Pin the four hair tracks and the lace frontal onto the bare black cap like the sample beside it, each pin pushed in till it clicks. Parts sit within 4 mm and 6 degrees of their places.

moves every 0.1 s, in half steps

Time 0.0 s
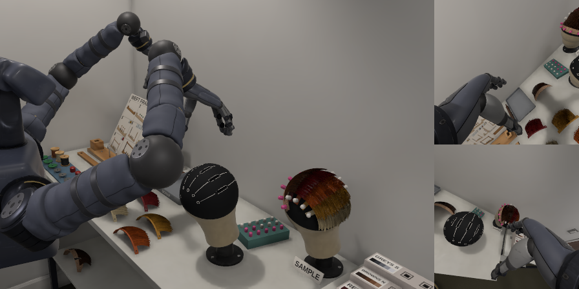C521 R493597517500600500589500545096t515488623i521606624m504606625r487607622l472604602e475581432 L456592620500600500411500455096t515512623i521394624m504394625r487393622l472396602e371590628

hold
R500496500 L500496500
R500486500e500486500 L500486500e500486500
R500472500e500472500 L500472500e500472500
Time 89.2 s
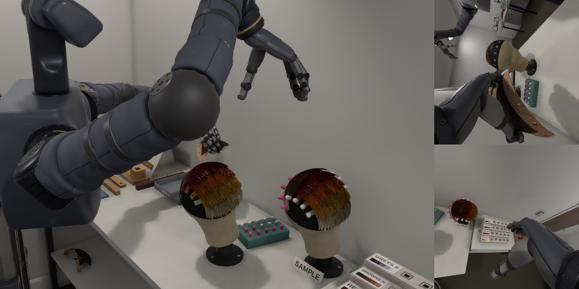C521 R528559472500600500598500521096t515488623i521606624m504606625r487607622l472604602e490544394 L501651633564573474521516596096t516523617i522379616m504384619r488388618l472391599e420603621

L478456450499526472500
L475458440499526472500
L472458430501526473500
L471458422501526473500
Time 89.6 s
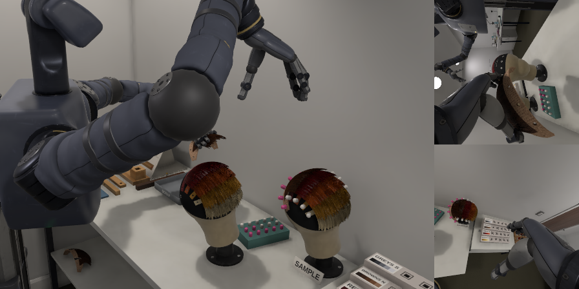C521 R528559472500600500598500521096t515488623i521606624m504606625r487607622l472604602e490544394 L497643622570561463539510591096t516523617i522379616m504384619r488388618l472391599e408599623

L470462411501526473500
L471466409501524475500
Re500498500 L477476428500518481500e465486498
L486488450498512487500e478504496
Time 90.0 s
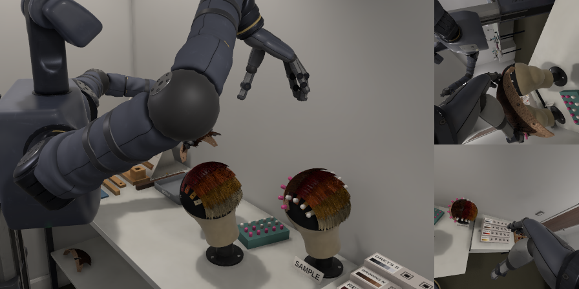C521 R528559472500600500598500521096t515488623i521606624m504606625r487607622l472604602e490544394 L490634602573546450557499582096t516523617i522379616m504384619r488388618l472391599e398594623

Re500500500 L490494462499508491500e486514497
L493492468500508494500e484514496
L491492465500508494500e489516496
L488490455500510489500e487522495
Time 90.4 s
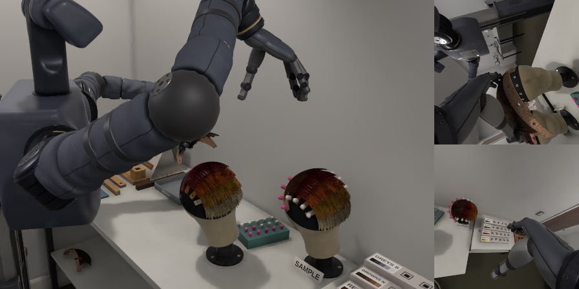C521 R528559472500600500598500521096t515488623i521606624m504606625r487607622l472604602e490544394 L488633595573543446561496579096t516523617i522379616m504384619r488388618l472391599e395596622

L485490435499512485500e481528493
L483492417500514483500e476546489
L485494405500516481500e487574483
L489502400500518481500e501598475
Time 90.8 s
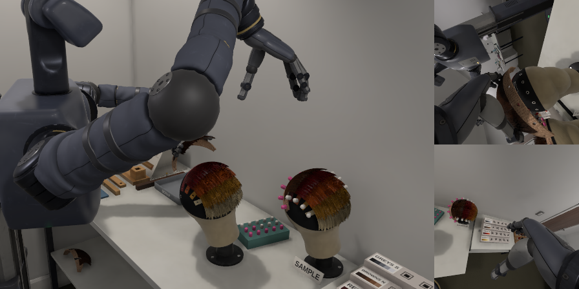C521 R528559472500600500598500521096t515488623i521606624m504606625r487607622l472604602e490544394 L484630577571534438568487572096t516523617i522379616m504384619r488388618l472391599e391607620

L500514406500518481500e518606468
L511524421502516484500e532600465
L517528447500512487500e534582465
L515524471500508494500e528562470
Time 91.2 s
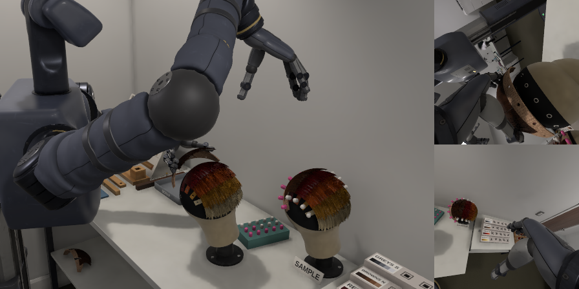C521 R528559472500600500598500521096t515488623i521606624m504606625r487607622l472604602e490544394 L486634560567525431574478564096t516523617i522379616m504384619r488388618l472391599e396627613

L508514490e517534483
L501504498500502500500
hold
hold
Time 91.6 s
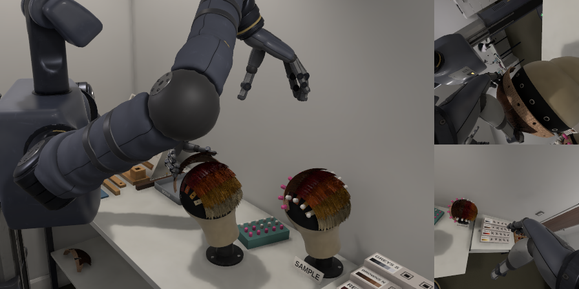C521 R528559472500600500598500521096t515488623i521606624m504606625r487607622l472604602e490544394 L487636558566525429575477562096t516523617i522379616m504384619r488388618l472391599e398632610

hold
Lt498496501i498516506m502503501
hold
L500500500
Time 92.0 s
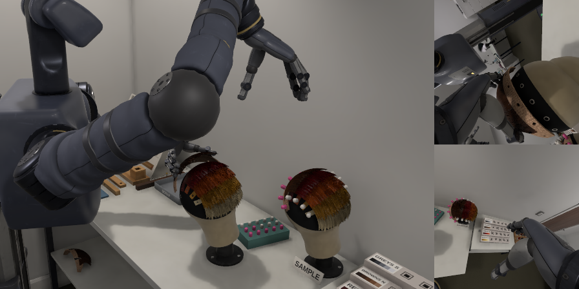C521 R528559472500600500598500521096t515488623i521606624m504606625r487607622l472604602e490544394 L487636558566525429575477562096t516523617i522380616m504384619r488388618l472391599e398632611

hold
L503502499499500497500
L503506499498498495500e498520487
L503512497e500528481
